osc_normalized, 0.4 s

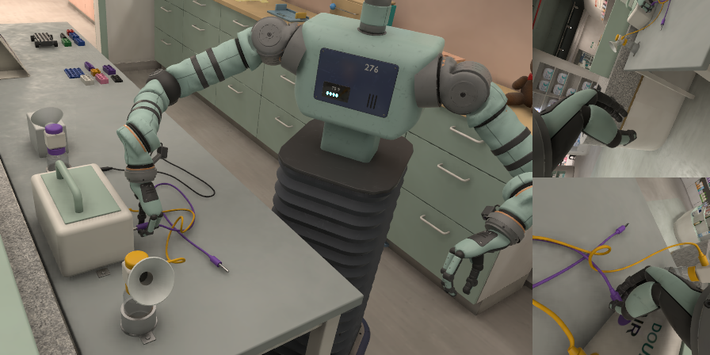R 485 -305 49, 0 -35 -94, 38 86 -33, 5, tips 14 31 103, 18 49 105, 3 49 105. L 431 340 151, 33 8 -94, -67 72 -17, 26, tips 13 -20 104, 18 -58 105, 3 -59 105. Base. Camera 1175 250 708, -80 -32 -51, -43 90 11

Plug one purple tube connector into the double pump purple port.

[0.073, -0.050, -0.003, 0.004, 0.016, 0.066, 1.00, -0.004, -0.004, 0.007, 0.000, 0.000, 0.000, 0.005, -0.007, -0.002, -0.001, -0.001, 0.001, 0.000, 0.000, 0.000, 0.35, 0.000, 0.000, 0.000, 0.000, 0.000, 0.000, 0.000, 0.000, 0.000, -0.002, 0.001, 0.000]
